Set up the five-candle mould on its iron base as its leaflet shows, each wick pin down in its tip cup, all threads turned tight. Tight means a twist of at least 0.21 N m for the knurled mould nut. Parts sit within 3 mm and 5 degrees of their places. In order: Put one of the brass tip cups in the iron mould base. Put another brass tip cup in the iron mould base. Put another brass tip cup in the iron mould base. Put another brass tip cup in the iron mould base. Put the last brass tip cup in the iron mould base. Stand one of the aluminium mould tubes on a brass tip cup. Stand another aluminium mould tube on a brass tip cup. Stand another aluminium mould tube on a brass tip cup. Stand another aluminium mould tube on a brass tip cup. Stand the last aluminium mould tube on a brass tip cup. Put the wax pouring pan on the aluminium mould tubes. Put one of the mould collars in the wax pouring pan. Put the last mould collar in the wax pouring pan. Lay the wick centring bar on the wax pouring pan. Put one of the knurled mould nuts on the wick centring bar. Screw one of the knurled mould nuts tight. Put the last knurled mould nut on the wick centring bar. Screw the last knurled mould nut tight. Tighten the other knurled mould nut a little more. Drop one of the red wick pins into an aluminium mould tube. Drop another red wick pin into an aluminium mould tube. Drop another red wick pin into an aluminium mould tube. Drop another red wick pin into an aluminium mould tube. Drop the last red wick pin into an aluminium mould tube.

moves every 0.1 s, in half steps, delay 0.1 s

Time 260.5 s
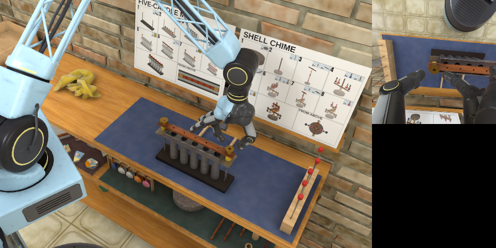C545 R538716448500600499413500549039t500467676i530624657m500530678r470623659e447576472

R496502498500426500500r500503497
R498500498498404500500
R498500500500400500500
R498498500500400500500
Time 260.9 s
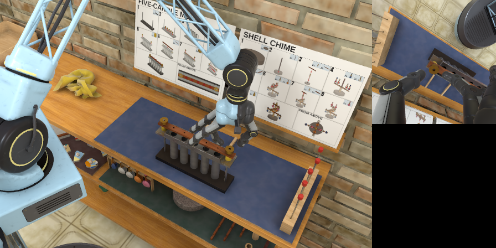C545 R538716448500600500400500498039t500467676i530625657m500530678r470622659e449571465

R498498498500400500500
R498498500500398498500
R498500500500398498500
R498500500500398500500e534494460
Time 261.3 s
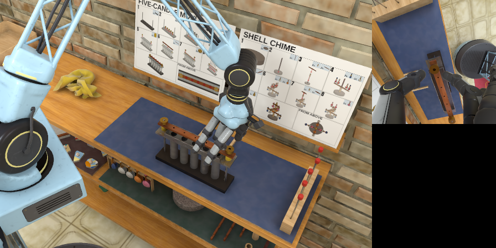C545 R538716448500600500427500432039t500467676i530625657m500530678r470622659e453565455

R498500500500396500500
R498500498500396500500
R496500498500396498500
R496498500500394498500
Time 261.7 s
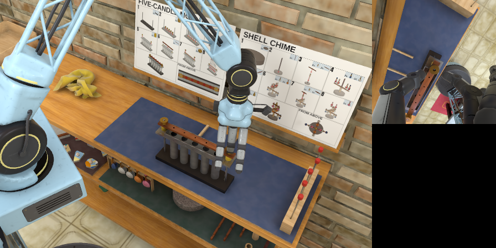C545 R538716448500600500484500401039t500467676i530625657m500530678r470622659e457561445

R498500500500394500500
R500500500500400500500
R498500498500408500500
R496500498500416500500e523510489
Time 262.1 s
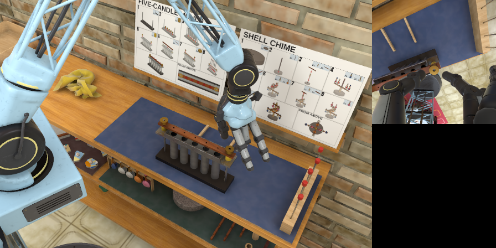C545 R538716448500600500563500422039t500467676i530625657m500530678r470622659e460559435

R496500498500434500500
R498502500500454500500e517516513
R498502500500476500500
R498504500e513520527
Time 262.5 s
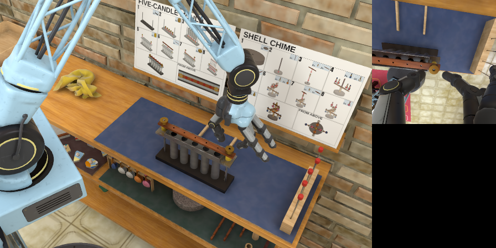C545 R538716448500600500590500456039t500467676i530625657m500530678r470622659e461558432

R498506500e514522529
R498508498e514522529
Re513520523
hold
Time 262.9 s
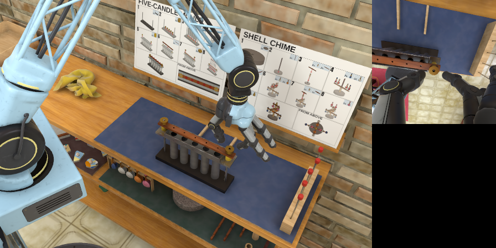C545 R538717448500600500590500457039t500467676i530625657m500530678r470622659e461559435

hold
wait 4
R496506500500500498500
R496514500e517522527
R496524500e522530537
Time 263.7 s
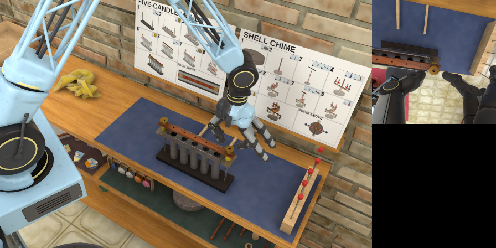C545 R538717448500600500590500457039t500467676i530625657m500530678r470622659e461559436

R498530500e528534533
R498528500e527530523
R498520498e525526517
R498510498502500498500e519520515
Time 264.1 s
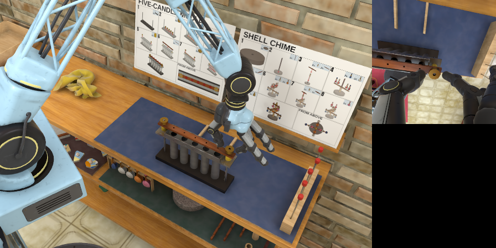C545 R538723448500600500590500457039t500467676i530625657m500530678r470622659e463562439

Re515518513
hold
hold
Rt500501500m500499500r500503498
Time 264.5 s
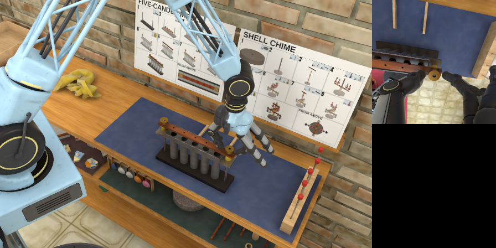C545 R538724448501600500590499457039t500467676i530625657m500530678r470622659e463563439

R498500500t500505500m500495500
Rt500508500m500492500
Rt500511500m500489500
Rt500502500m500499500
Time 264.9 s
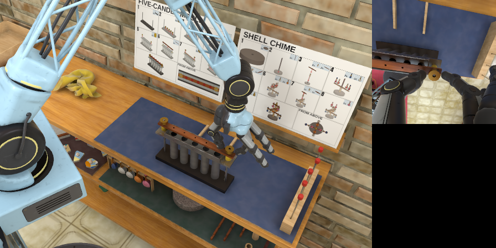C545 R538724448501600500590499457032t500471676i530625657m500526678r470624657e463563439

Rt500502499i500498502m500495498r500498502
Rt500505498i500496504m500489496r500493506
Rt500509497i500493506m500483494
R498500500500504500500t500509497i500492506r500492506
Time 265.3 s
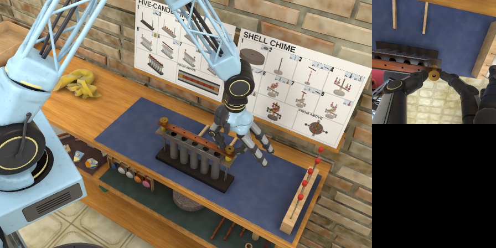C545 R538724448501600500590499457025t500475675i530623658m500523678r470623659e463563439

R496500500500524500500t500510497i500492506m500483495r500492506
R496500500500548500500i500492506r500492506
R496500498502576502500t500510497i500492505m500484494r500492505
R496500498502594502500i500492505m500483494r500492505
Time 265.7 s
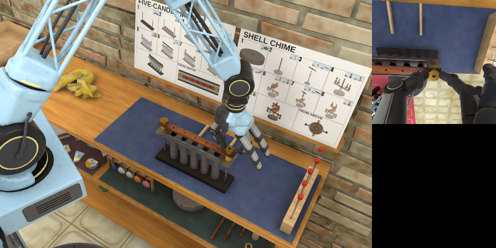C545 R538724448501600500582499443023t500476675i530614665m500522678r470613666e462563442

R496502498502604500500i500492505r500492505
R496502500500608500500i500492505r500492505
R496502500500606502500i500492505r500492505
R496502500502604502500i500491504r500493503
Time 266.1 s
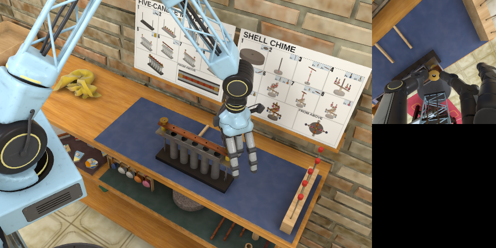C545 R538724448501600500524500403022t500476675i530605671m500522678r470604672e459567451

R496502500502602500500
R496502500500602500500i500495502
R496502500500602500500r500498501
R496502500502600500500
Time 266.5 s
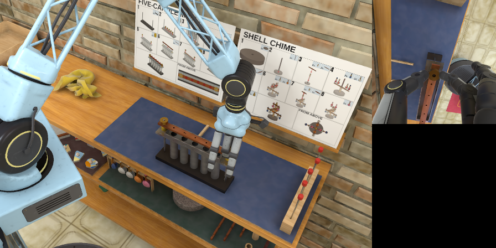C545 R538724448501600500453501412022t500476675i530596675m500522678r470597675e455572462

R496502500502598500500
R496504500502598502500
R496504500500598500500
R496502500500596500500
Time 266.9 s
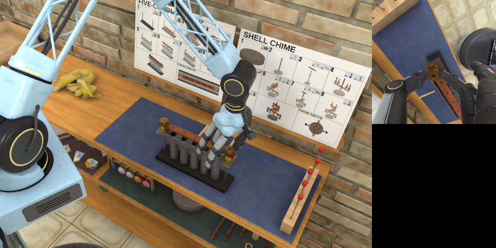C545 R538724448501600501407501464022t500476675i530595676m500522678r470595676e452578472

R496502500502594500500
R498504500502594500500
R498504500502594500500
R498504500500594500500
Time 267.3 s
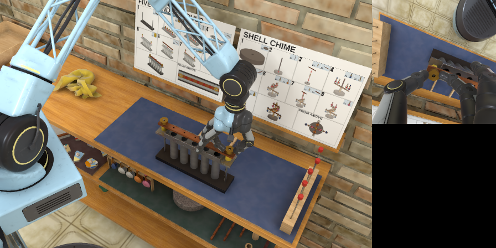C545 R538724448501600501405501532022t500476675i530595676m500521677r470595676e448585480

R498504500500592500500
R500504498502590500500
R498504498502590500500
R500504498502590500500
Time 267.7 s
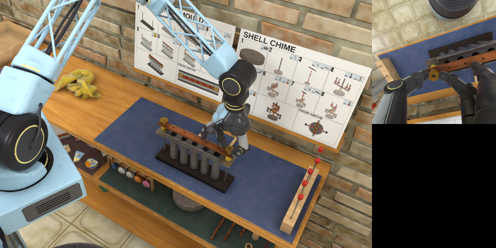C545 R538724448501600500445500583022t500476675i530595676m500521677r470595676e446593487

R500504498500588502500
R498504498500588502500
R500504496500590500500
R498504496502590500500
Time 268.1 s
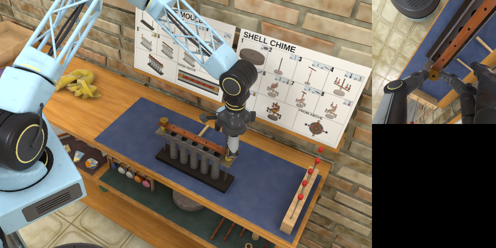C545 R538724448500600500505500600022t500476675i530595676m500521677r470595676e444600493

R498504496502590500500
R498506496502590500500
R498504496500590500500
R498506494500588500500
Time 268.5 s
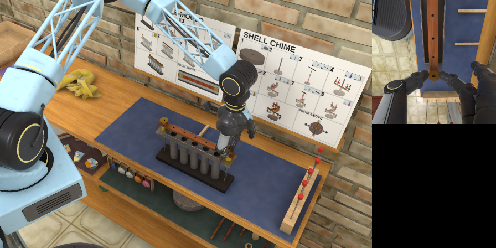C545 R538724448501600501565499576022t500476675i530595676m500521678r470595676e443606497

R498504494500570500500
R498504494500538500500e512534509
hold
hold
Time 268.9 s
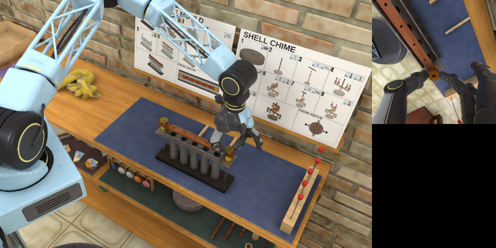C545 R538724448501600500593499538022t500476675i530595676m500522678r470595676e442611499

R498500498500500500500
hold
R498502498
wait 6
R498502498500498500500t500505498m500492497
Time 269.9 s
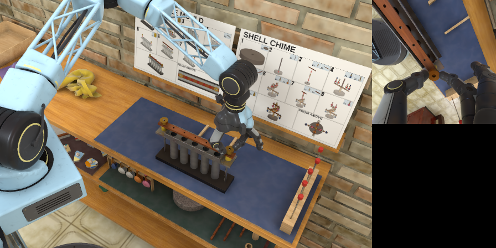C545 R538724448501600500593499537022t500476675i530595676m500522678r470595676e442611499

R498504496500490500500t500499500m500499500
R498504494500480500500m500501500
R498504494500470500500t500499500
R498502496500454500500t500499500m500500499
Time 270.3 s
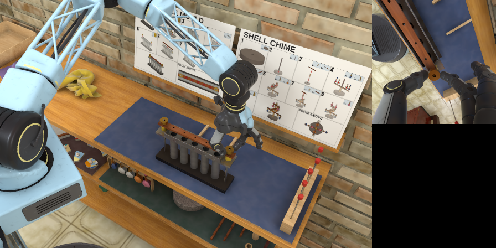C545 R538724448501600500589499546026t500475675i530595676m500524678r470595676e442611499

R498500500500432500500t500499500m500500499
R498500500498418500500t500495500i500502499m500504500r500502499
R498500500498414498500t500493500i500514493m500505500r500515492
R498500498500414498500i500520489r500520489
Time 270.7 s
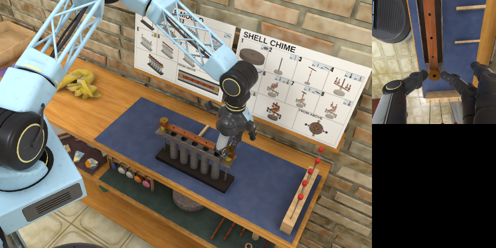C545 R538724448501600500557500582031t500472675i530596676m500527678r470596676e444606496

R498500498500412500500t500497500m500502500r500523486
R498500498498410500500i500516489
R498500500498410498500i500512491r500508493
R498500500498410498500i500509493r500505496
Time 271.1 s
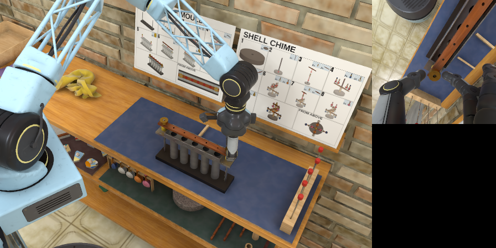C545 R538724448501600500496500600038t500468675i530618663m500530678r470619662e445599492

R500498498498410498500r500505496
R498500500500410500500i500502498r500503497e519490483
R498498500500410500500r500504496
R498500500498410500500r500503497
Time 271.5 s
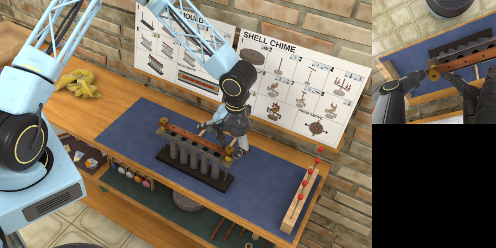C545 R538724448501600501436500577038t500468675i530624658m500530678r470622660e447592487

R498500500498408498500i500502498
R498500498500408498500i500503497
R498498498500408500500
R498498498498406500500
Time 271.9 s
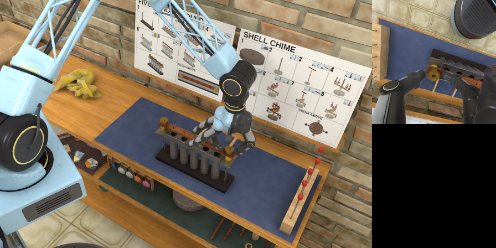C545 R538724448501600500404501529038t500468675i530622659m500530678r470624657e449586480

R498500500498406498500i500504496
R498500502500406498500
R498500500500406500500
R498500498498404500500
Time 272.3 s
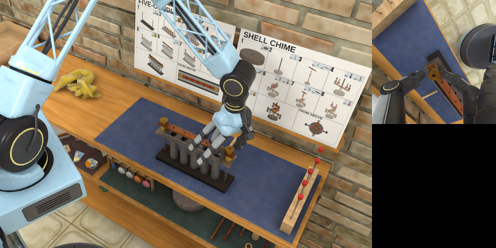C545 R538724448501600500411501455038t500468675i530622659m500530678r470625657e452578472

R498500500498402498500
R498500500500402498500
R498498498500406500500
R498498498500426500500
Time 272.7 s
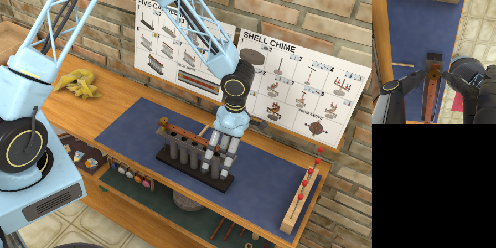C545 R538724448501600500462501408038t500468675i530622659m500530678r470625657e455572463

R498500500500452500500
R498502500500476500500
hold
hold
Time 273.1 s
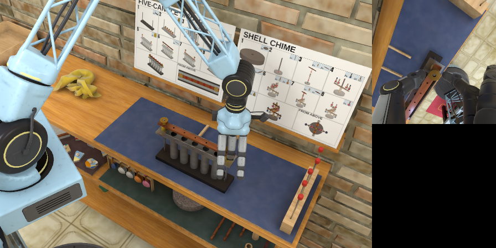C545 R538724448500600500492500400038t500468675i530622659m500530678r470625657e457569457

hold
Rt500503500i500503498m500497500
Rt500506500m500494500
Rt500509500m500491500
Rt500511500m500489500
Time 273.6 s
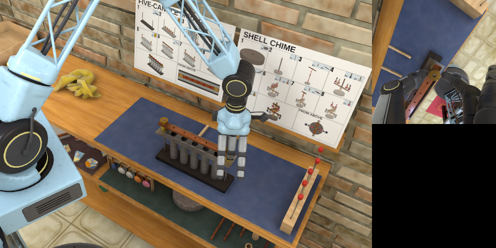C545 R538724448500600500492500400034t500470675i530623658m500528678r470625657e457569457

Rt500501500i500500501m500498499r500499501
R498500500t500503499i500495504m500492497r500495504
Rt500507497i500493506m500485494r500493506
Rt500509496i500490508m500483493r500492506
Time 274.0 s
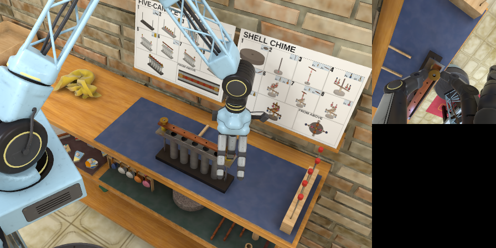C545 R538724448500600500492500400027t500474676i530625657m500524679r470624657e457569457

R498500500500512498500t500511497i500493505m500482494r500492506
R498500500500534500500t500510497i500495503r500492506
R498500500500560500500i500498501r500492505
R498500500502582500500i500501499r500492505
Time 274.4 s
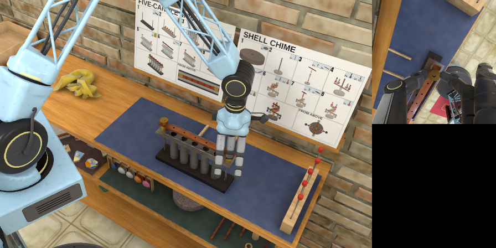C545 R538724448501600500481500402024t500475675i530607671m500523678r470614665e457570458

R496500498502594500500i500503498r500492505
R498500498502598500500r500492505
R498502498500598500500r500492505
R498502500500596500500r500491504
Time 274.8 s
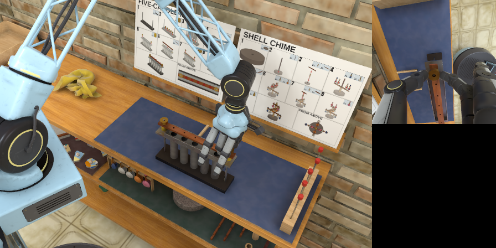C545 R538724448501600501433501426024t500475676i530604673m500523678r470606670e453575467

R498502498500596500500
R498502498502594500500r500495502
R498502498502594500500
R498502498502594500500
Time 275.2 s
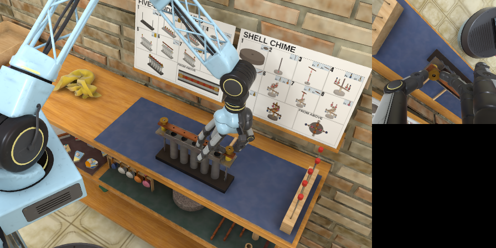C545 R538724448501600500400501495024t500475676i530604673m500522678r470596675e450582477

R498502498502594502500
R498502498502592502500
R498502498500592500500
R496502498500590500500
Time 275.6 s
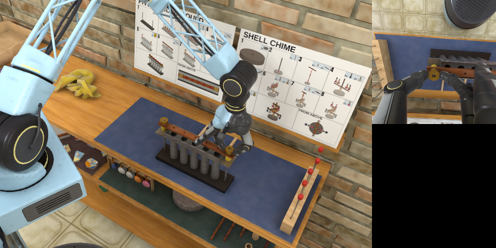C545 R538724448501600501414500552024t500475676i530604673m500522678r470595676e448590484

R496502498500590500500
R498504496502590500500
R498502496502590500500
R498502498502590500500
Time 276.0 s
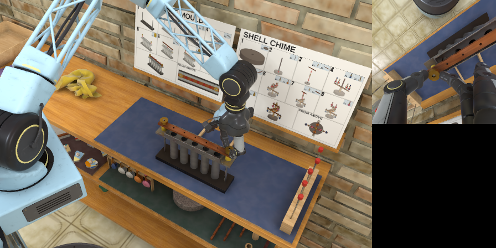C545 R538724448501600500471500596023t500475675i530604673m500522678r470595676e445597490

R498502496500590502500
R498502496500588502500
R498504496502586500500
R498504496502586500500
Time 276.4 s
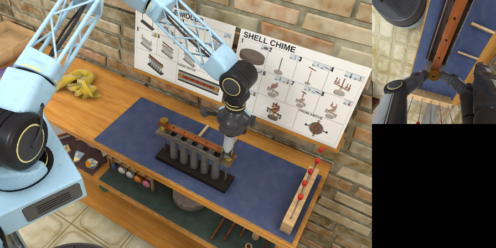C545 R538724448500600500535500594023t500476675i530605673m500522678r470595676e444604495

R498502496502586500500
R498504496500586500500
R496502496500586500500e507552520
R498504496502586500500
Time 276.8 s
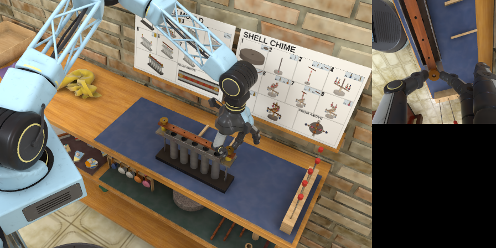C545 R538724448501600500578499562023t500476675i530605673m500522678r470595676e443609498

R498504496502568500500
R498502496500536500500
hold
hold
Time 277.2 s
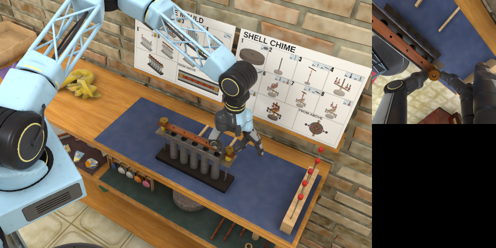C545 R538724448501600500599499513023t500476675i530605672m500522678r470595676e442614501

hold
R498502496500496500500t500505498i500502499m500492497
R498502496500490500500t500501500i500501500m500499500
R498502496500480500500t500499500m500501500
